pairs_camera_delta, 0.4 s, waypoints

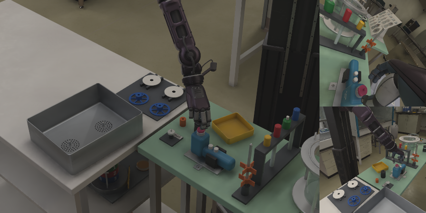R 127 44 1619, 1 79 61, 26 59 -77, 35, tips 12 15 104, 20 63 105, 5 63 106, -9 33 56, -18 33 50. Base. Camera 1164, -1 -79 -61

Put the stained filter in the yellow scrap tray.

position x=+0 y=+24 z=+18 rotation rx=+0.5 ry=-0.4 rz=-0.2 grip=-1 thumb thumb_x=+0 thumb_y=+0 thumb_z=+0 index index_x=+0 index_y=+0 index_z=+0 little little_x=+0 little_y=+0 little_z=+0 | base forward=+0 left=+0 turn_left=+0.0
